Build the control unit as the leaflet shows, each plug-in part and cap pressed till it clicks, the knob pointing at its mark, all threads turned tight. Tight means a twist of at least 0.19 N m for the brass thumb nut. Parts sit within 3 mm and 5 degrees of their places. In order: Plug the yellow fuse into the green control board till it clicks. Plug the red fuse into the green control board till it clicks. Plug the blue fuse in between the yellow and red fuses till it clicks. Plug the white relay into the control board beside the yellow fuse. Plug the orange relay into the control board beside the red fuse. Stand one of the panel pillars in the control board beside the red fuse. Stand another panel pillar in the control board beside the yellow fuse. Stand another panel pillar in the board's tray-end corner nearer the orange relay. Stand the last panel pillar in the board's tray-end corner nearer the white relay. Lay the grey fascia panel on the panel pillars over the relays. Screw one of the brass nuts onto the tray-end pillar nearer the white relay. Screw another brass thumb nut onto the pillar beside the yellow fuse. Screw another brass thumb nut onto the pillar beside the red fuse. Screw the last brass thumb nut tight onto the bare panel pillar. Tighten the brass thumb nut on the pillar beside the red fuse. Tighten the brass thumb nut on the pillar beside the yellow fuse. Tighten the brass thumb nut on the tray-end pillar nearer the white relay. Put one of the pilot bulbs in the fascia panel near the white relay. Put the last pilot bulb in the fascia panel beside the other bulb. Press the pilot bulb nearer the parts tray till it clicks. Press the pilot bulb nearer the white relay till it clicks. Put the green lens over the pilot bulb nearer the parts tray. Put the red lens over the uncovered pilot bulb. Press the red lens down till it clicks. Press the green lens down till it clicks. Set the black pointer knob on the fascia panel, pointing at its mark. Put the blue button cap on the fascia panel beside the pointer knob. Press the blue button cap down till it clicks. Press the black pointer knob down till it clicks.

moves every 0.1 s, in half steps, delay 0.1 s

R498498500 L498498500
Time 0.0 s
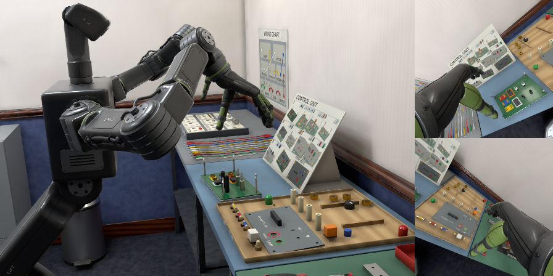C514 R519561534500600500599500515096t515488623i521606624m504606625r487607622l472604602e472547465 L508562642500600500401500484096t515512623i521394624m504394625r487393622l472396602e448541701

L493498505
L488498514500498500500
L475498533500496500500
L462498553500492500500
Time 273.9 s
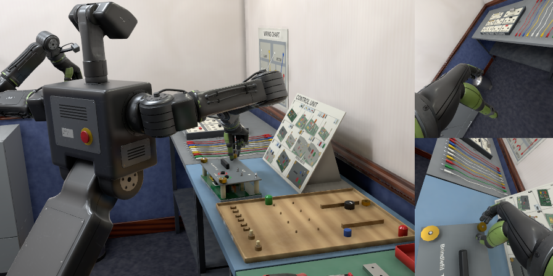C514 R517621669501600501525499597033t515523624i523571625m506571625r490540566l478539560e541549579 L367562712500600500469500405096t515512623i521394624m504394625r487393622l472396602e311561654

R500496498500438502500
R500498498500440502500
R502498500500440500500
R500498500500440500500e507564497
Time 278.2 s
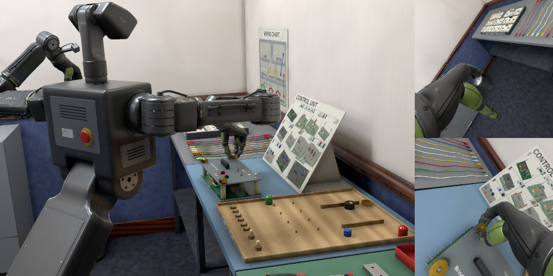C514 R517620670500600502581499558018t516530624i524563625m506563625r490543556l478541551e537565588 L367562712500600500469500405096t515512623i521394624m504394625r487393622l472396602e311561654

R503500496498604500500t500508498i499495499m500494498e442494578
R501498496498602500500e438464578
R501498496500602498500i499496499m500495498e437448569
R501498496500602498500e434462563
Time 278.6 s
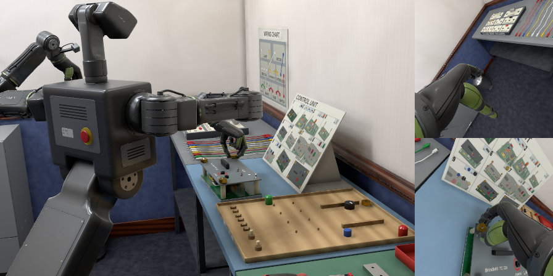C514 R518621670500600501599501486019t516529624i524563625m507562625r490543556l478541551e526563604 L367562712500600500469500405096t515512623i521394624m504394625r487393622l472396602e311561654

R501496496500600500500t500511497i499495498e437486553
R501496496502586500500t500513496i499494498m499494497
R501496496502568500500t500515496m499493497
R501496496500540500500t500512496i499495498m499494497
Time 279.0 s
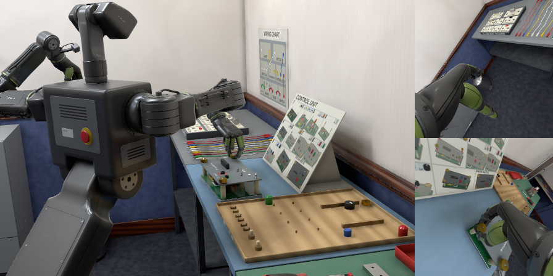C514 R518621670500600501565501424018t515529624i524562625m507563625r490543556l478541551e513559615 L367562712500600499469499405096t515512623i521394624m504394625r487393622l472396602e311561654

Rt501514496i499494498m500493497
Rt501515496
hold
Rt500512497i499495499m500495498
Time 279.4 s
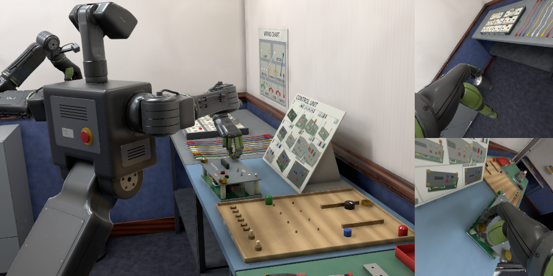C514 R518621670501600501550500413019t515529624i524563625m507562625r490543556l478541551e510561617 L367562712500600500469500405096t515512623i521394624m504394625r487393622l472396602e311561654

Rt500504499i500498499m500498499
Rt500499500i500501500m500501500
Rt500497500i500503500m500503500
Rt500495500i500505500m500505500
R500498498t499495500i500506500m500507500r500499502l501498502
Rt500497500r500498506l501498505
Rt500499500r500498504l500499504
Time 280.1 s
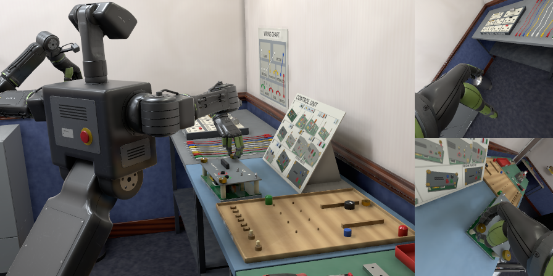C514 R518620670501600501551501414028t515524624i524567625m507568625r490543556l478541551e510561617 L367562712500600500469500405096t515512623i521394624m504394625r487393622l472396602e311561654

Ri500501500r500498506l500499503
R500498498500486500500r500499505l500500502
R500498498500470500500r500499505e513484492
R503498496500454500500r500500502l501500502e523472483
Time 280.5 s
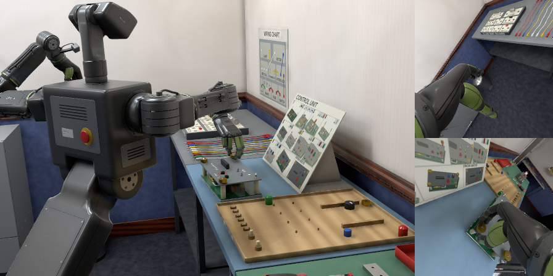C514 R518621670500600501554500416032t515523624i524570625m507571625r490540563l478539556e510561617 L367562712500600499469500405096t515512623i521394624m504394625r487393622l472396602e311561654

R503498496500440500500i500501500r500500501
R503498496500420500500r500500501l500500502e542464466
R501500496500402500500l500500502
R501498496500394500500
